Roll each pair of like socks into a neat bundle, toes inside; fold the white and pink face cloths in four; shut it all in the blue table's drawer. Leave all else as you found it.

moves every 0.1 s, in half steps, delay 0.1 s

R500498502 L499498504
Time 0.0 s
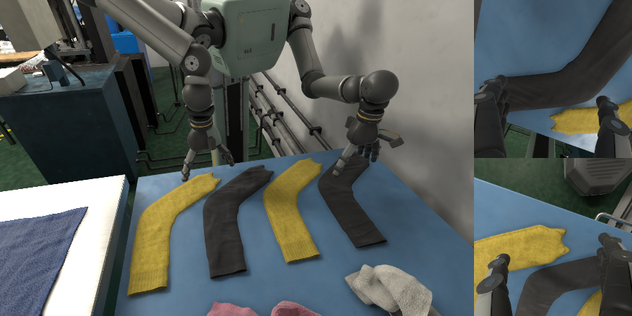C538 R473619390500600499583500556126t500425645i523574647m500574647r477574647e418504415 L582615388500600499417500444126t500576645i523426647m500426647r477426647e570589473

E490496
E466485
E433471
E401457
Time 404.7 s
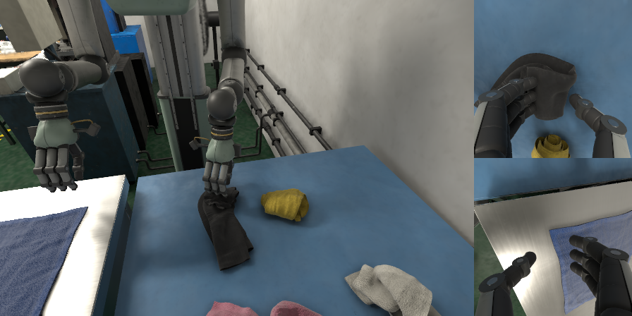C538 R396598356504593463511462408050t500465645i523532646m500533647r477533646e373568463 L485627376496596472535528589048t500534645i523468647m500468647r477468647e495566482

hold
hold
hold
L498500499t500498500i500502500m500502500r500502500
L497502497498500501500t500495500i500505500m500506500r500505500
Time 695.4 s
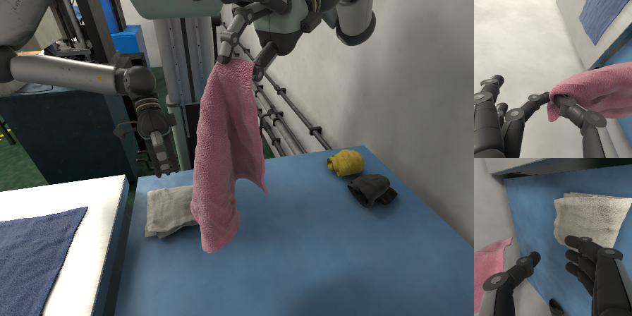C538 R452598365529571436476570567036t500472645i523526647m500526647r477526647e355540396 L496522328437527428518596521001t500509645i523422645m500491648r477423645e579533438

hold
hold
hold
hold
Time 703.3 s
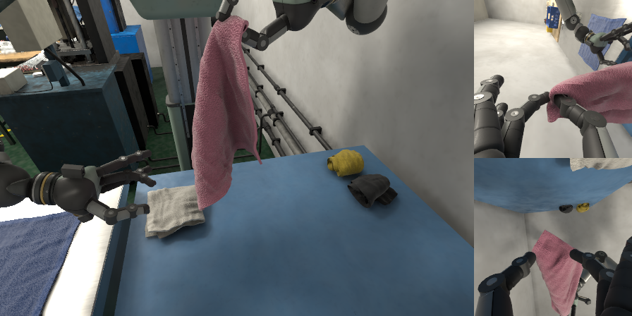C538 R451586331596524511489500599050t500465645i523602630m500533647r477602629e349520382 L496513340415521452518598510001t500509645i523422645m500491648r477423645e585527439

hold
hold
hold
hold
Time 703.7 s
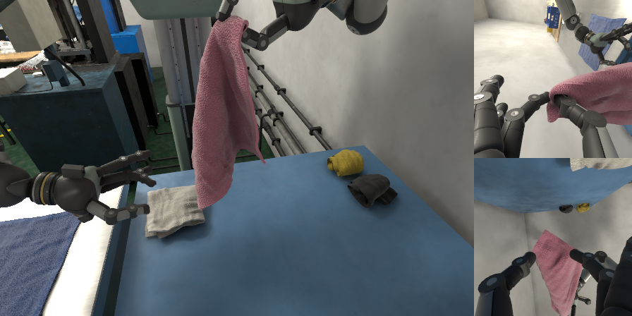C538 R451586331596524511489500599050t500465645i523602630m500533647r477602629e349520382 L496513340415521452518598510001t500509645i523422645m500491648r477423645e585527439

hold
hold
R499498502
hold
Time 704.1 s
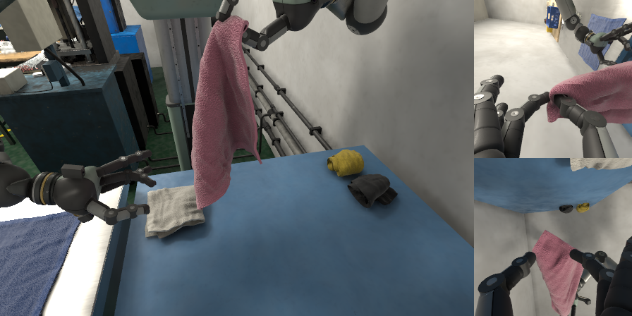C538 R451586331596524511489500599050t500465645i523602630m500533647r477602629e349520382 L496513340415521452518598510001t500509645i523422645m500491648r477423645e585527439

hold
hold
hold
hold
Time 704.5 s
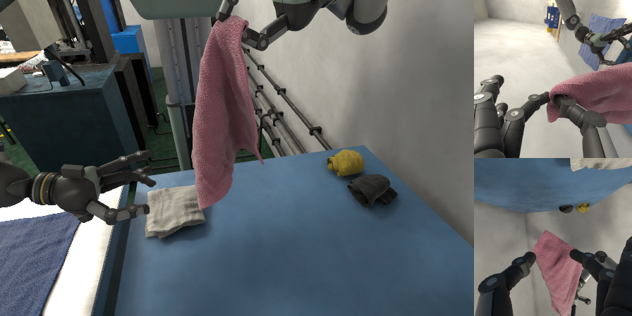C538 R451586331596524511489500599050t500465645i523602630m500533647r477602629e349520382 L496513340415521452518598510001t500509645i523422645m500491648r477423645e585527439

hold
hold
hold
hold
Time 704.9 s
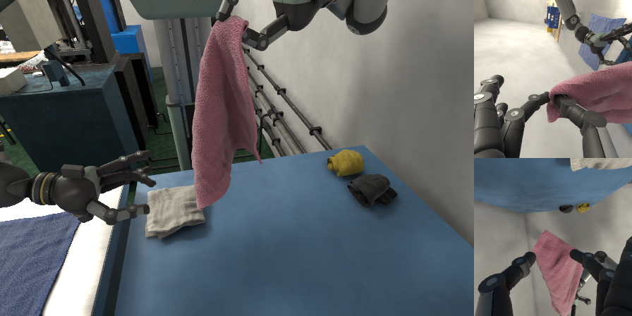C538 R451586331596524511489500599050t500465645i523602630m500533647r477602629e349520382 L496513340415521452518598510001t500509645i523422645m500491648r477423645e585527439

hold
hold
hold
hold
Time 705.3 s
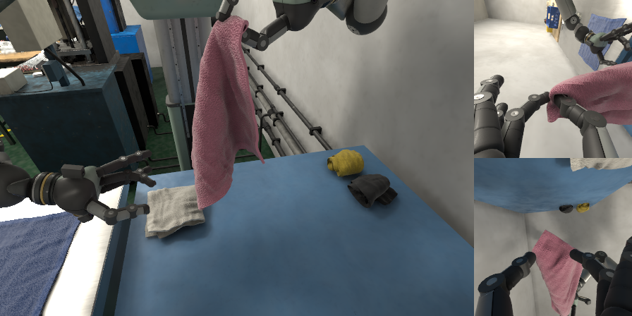C538 R451586331596524511489500599050t500465645i523602630m500533647r477602629e349520382 L496513340415521452518598510001t500509645i523422645m500491648r477423645e585527439

hold
hold
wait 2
R498496508513508497500t500503500m500497500 L501494504
R496494514526516495500m500495499 L501488504
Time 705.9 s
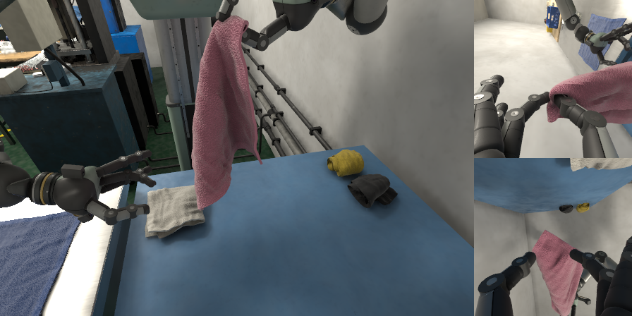C538 R451586331597524510490499599050t500465645i523602630m500533647r477602629e348520383 L496513340415521452518598510001t500509645i523422645m500491648r477423645e585526439

R493494517531520494500t500511498i500498501m500483496r500496503 L499484504
R495492517531520492500t500502500i500501499m500498500r500501500 L497484503
R493494517531520492500t500507499i500500499m500492499r500499501 L499486502
R495492517531520492500t500498501m500507502r500502499 L501486502
